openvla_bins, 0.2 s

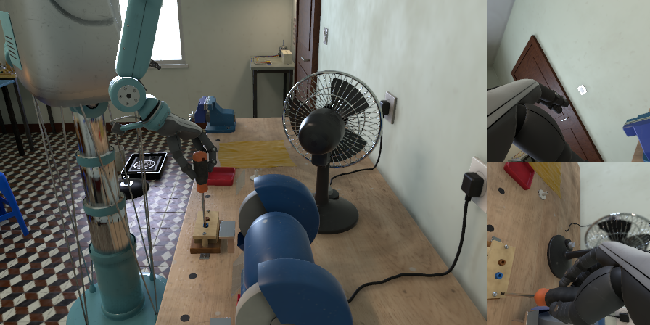R -98 16 868, 37 93 7, 65 -31 69, 22, tips 17 28 124, 22 64 125, 4 66 125. L -401 -365 1714, 71 50 50, -49 86 -16, 96, tips 15 12 123, 21 -106 124, 4 -106 125. Base. Camera 577, -2 -91 -41

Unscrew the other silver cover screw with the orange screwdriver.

130 128 128 129 203 161 19 128 128 128 128 128 128 128 128 128 128 128 128 128 128 128 255 128 128 128 128 128 128 128 128 128 128 128 128
